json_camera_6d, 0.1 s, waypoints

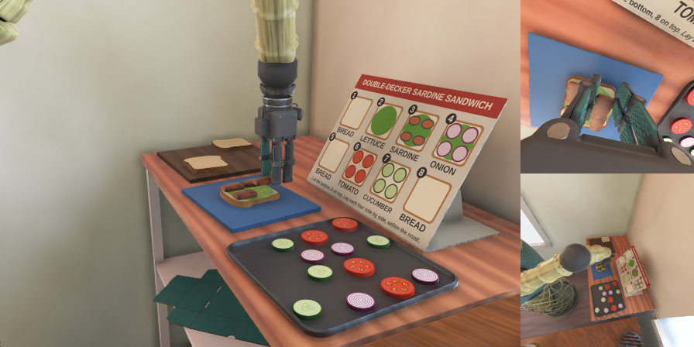R 37 -1 1042, 0 95 32, 52 28 -81, 31. Base. Camera 394, 0 -95 -32
{"arm": {"position": [0.037, -0.001, 1.042], "rotation": [0.852, -0.166, 0.496, 0.523, 0.275, -0.807], "gripper": 0.031}, "base": [0.000, 0.000, 0.000]}

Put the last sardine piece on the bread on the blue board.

{"arm": {"position": [0.035, 0.014, 1.049], "rotation": [0.797, -0.191, 0.573, 0.604, 0.258, -0.754], "gripper": 0.031}, "base": [0.000, 0.000, 0.000]}
